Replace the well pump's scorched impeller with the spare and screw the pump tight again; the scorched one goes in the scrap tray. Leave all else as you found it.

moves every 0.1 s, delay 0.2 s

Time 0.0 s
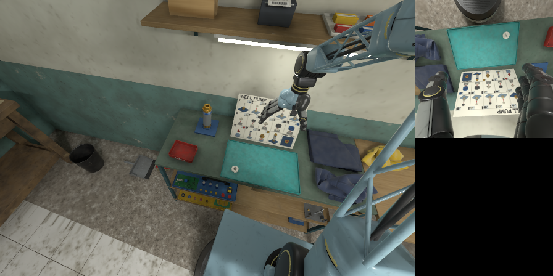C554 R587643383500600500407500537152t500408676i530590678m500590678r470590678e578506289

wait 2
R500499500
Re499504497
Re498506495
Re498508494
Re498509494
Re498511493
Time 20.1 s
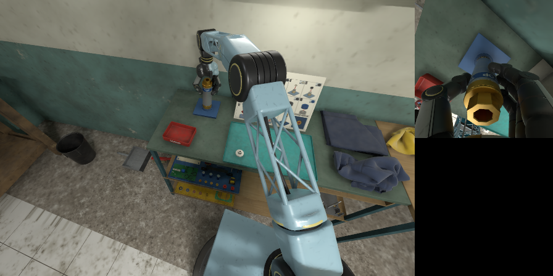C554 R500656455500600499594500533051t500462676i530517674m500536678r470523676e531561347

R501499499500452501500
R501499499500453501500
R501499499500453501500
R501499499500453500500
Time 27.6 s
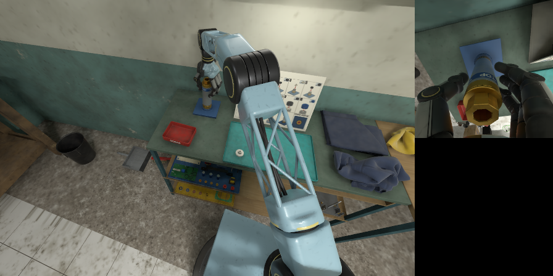C554 R501655455500600500588500453067t500454676i530530678m500544678r470530678e527560346

Rt500524493i500488496m500487498r500488496
Rt500524492i500488495m500487497
Rt500524492i500488495
Ri500489496r500488496
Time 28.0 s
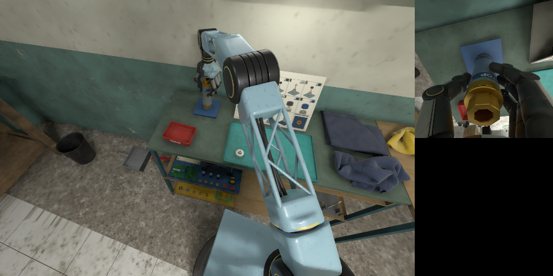C554 R501656455500600500589500454051t500462676i530517675m500537678r470523676e527560345

Ri500490496
Ri500491496
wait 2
R501499499500486500500
R501499500501471500500
R501499500501460500500
R501498500500455500500
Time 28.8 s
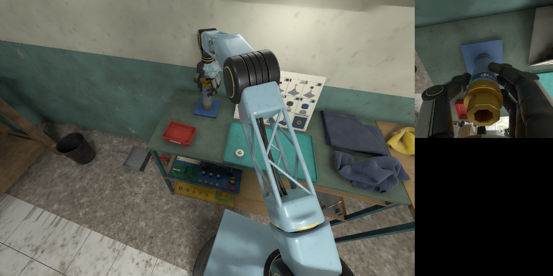C554 R501656455500600499593500464051t500462676i530516674m500536678r470523676e528561346

R501499500500453500500
R501499499500452500500
R501498499500452501500
R501499499500452501500
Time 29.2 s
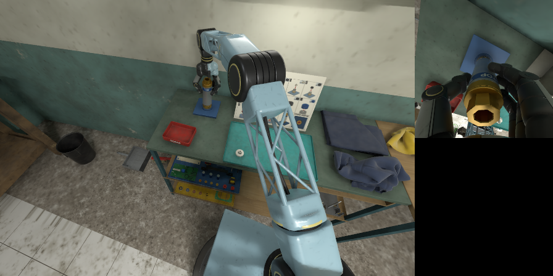C554 R500656455500600500597500525051t500462676i530516674m500536678r470523676e531561347

R501498499500453501500
R501498499500453500500
R501498499500452500500
R501498499500452501500
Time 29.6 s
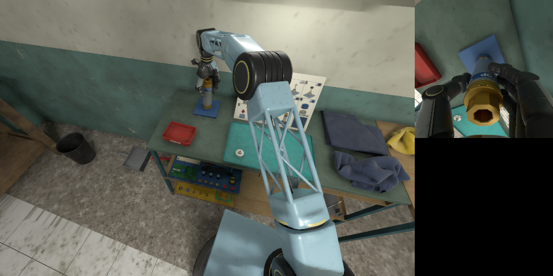C554 R500656455500600500567500575051t500462676i530517674m500536678r470523676e535561348

R501498499500453501500
R501498499500453501500
R501498499500453500500e515502504
R501498499500453500500
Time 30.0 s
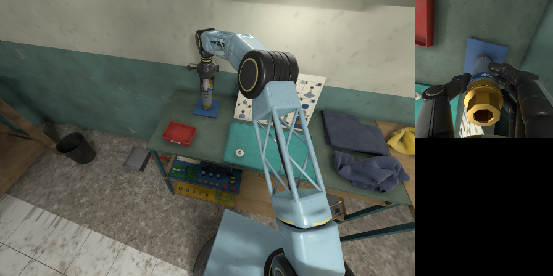C554 R500655455501600500498500600051t500462676i530517674m500536678r470523676e539561349

R502498499500453500500
R502498499499453500500
R502498500499453500500
R501498500499453501500
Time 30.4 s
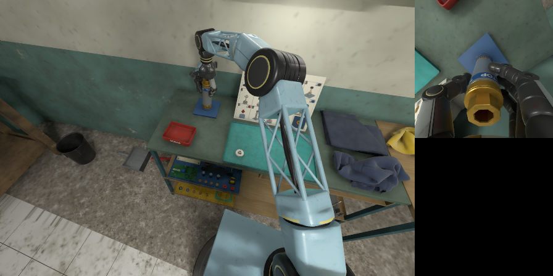C554 R500656454501600501436500577051t500462676i530517674m500537678r470523676e544561350

R501498500500453501500
R501498500500453500500
R501498500500453500500
R501498500499453500500
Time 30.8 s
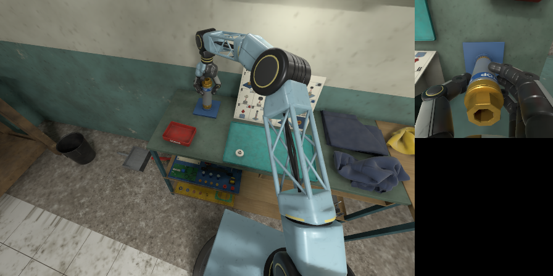C554 R500656454500600501402500521051t500462676i530517674m500537678r470523676e548563351

R502498500500453500500
R501498500500454500500
R501498500500455500500
R501498500500455500500
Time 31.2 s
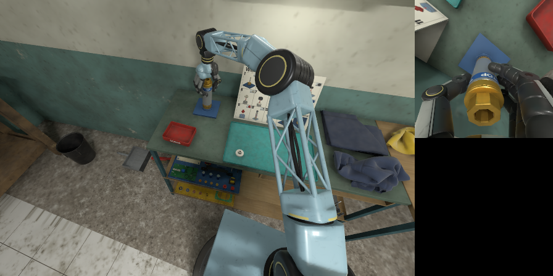C554 R501655454500600501410500456051t500463676i530517674m500537678r470523676e552565352

R501498500500455500500
R501498500500460499500e508508504
R501498500500476499500
hold
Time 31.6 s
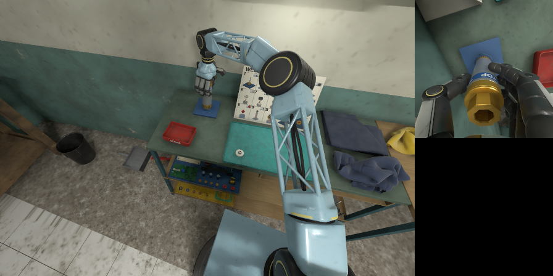C554 R501655454499600500454500411051t500463676i530517674m500537678r470523676e556567354

hold
Rt500512497i500501499m500499500r500499499
R500498499500500500500t500489500i500505499m500510500r500507499
Rt500483499i500506498m500511500r500505498
Rt500482500i500506498m500510500r500505498
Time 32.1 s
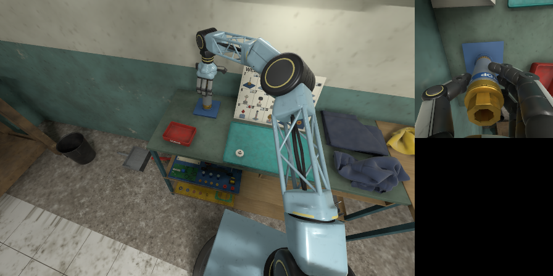C554 R501656455500600500466500406051t500462676i530517674m500537678r470524676e557569355

R500500499t500491500i500506499m500505500r500507500
Rt500501500i500510503m500499500r500504502
Rt500506500i500505503m500497500r500500502
Ri500501502r500497502
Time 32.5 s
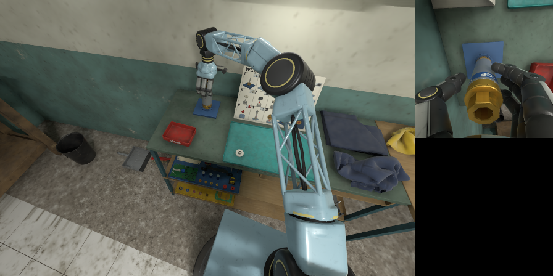C554 R501655455500600500466500406075t500448675i530523672m500547678r470529674e557569355

Ri500500502r500498502
Ri500500502
Ri500501502
Ri500501502
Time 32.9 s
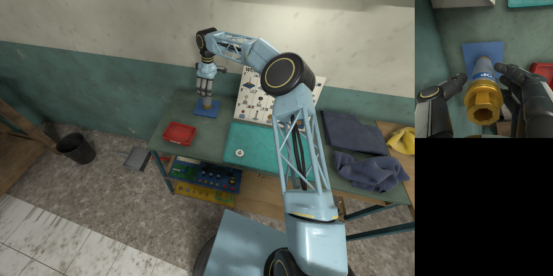C554 R501655454500600500466500406070t500452675i530529675m500545678r470531677e557569355

R500500500500503500500
R500500500500518500500
R500499499500535500500
R500499499500544500500
R500499499500546500500
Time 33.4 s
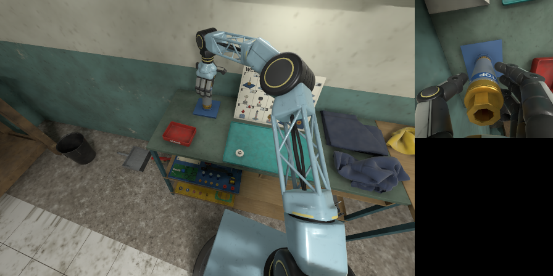C554 R501655455500600500452500413069t500453676i530530678m500545678r470531678e556568354

R500499500500546500500
R499499500500546500500
R499500500500546500500
R500500500500546499500
